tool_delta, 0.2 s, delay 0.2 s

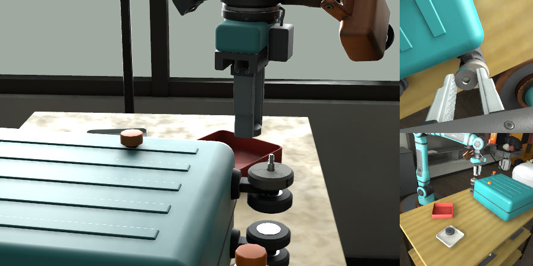R 56 257 721, 0 100 0, 34 0 94, 27. Camera 463, 0 35 94, 100 0 0

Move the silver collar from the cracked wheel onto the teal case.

R572478512500500500474
